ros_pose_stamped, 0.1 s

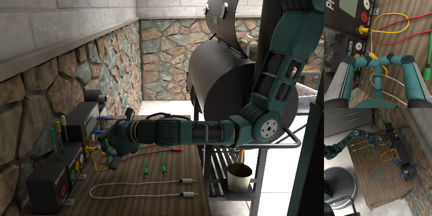R 597 -37 937, 49 -41 -77, -71 33 -62, 0, tips 0 -4 133, 9 5 138, -9 5 138. Base. Camera 493 626 1354, -8 -93 -37, -100 9 -2
pose: {position: {x: 0.5974, y: -0.0375, z: 0.9375}, orientation: {x: -0.481, y: 0.809, z: -0.319, w: 0.112}}
gripper: {position: 0.0001}
thumb: {thumb_x: 0.0000, thumb_y: -0.0044, thumb_z: 0.1332}
index: {index_x: 0.0090, index_y: 0.0052, index_z: 0.1376}
middle: {middle_x: -0.0089, middle_y: 0.0051, middle_z: 0.1377}
base: {forward: 0.0000, left: 0.0000, turn_left: 0.000}

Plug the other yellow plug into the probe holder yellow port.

pose: {position: {x: 0.6222, y: -0.0275, z: 0.9285}, orientation: {x: -0.584, y: 0.737, z: -0.319, w: 0.123}}
gripper: {position: 0.0158}
thumb: {thumb_x: 0.0000, thumb_y: 0.0106, thumb_z: 0.1212}
index: {index_x: -0.0170, index_y: -0.0098, index_z: 0.1096}
middle: {middle_x: 0.0171, middle_y: -0.0099, middle_z: 0.1097}
